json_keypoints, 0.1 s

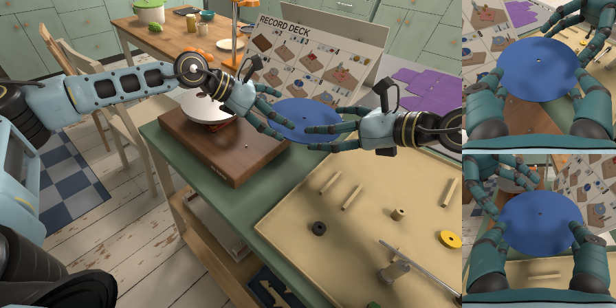R 572 23 173, 35 78 -51, 91 -41 0, 95, tips 18 -58 133, 19 54 134, -19 64 131, -19 -61 132. L 567 142 172, 44 -75 -50, -86 -51 1, 107, tips 19 62 131, 19 -62 131, -19 -62 131, -19 62 131. Base. Camera 126 43 490, 62 31 -72, 45 -89 0
{"right": {"points": [529.8, -71.1, 234.1, 519.5, 46.5, 172.7, 624.7, -0.6, 172.9], "thumb": [18.4, -57.6, 133.2], "index": [18.6, 53.8, 133.9], "middle": [-18.6, 64.0, 131.1], "ring": [-18.6, -60.6, 132.2]}, "left": {"points": [514.1, 231.9, 232.0, 512.1, 109.7, 172.8, 621.6, 174.5, 172.1], "thumb": [18.6, 61.8, 130.8], "index": [18.6, -61.5, 131.0], "middle": [-18.6, -61.6, 131.0], "ring": [-18.6, 61.6, 131.1]}, "base": [0.0, 0.0, 0.000]}

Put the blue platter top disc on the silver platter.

{"right": {"points": [530.4, -73.7, 233.1, 519.8, 44.5, 172.7, 625.3, -2.6, 172.5], "middle": [-18.6, 54.0, 133.9], "ring": [-18.6, -53.8, 133.8]}, "left": {"points": [514.7, 225.7, 232.6, 511.7, 103.6, 173.2, 621.6, 167.3, 172.6], "thumb": [18.6, 61.2, 130.6], "index": [18.6, -61.3, 130.8], "middle": [-18.6, -46.9, 134.0], "ring": [-18.6, 58.2, 132.8]}, "base": [0.7, 4.3, 0.017]}
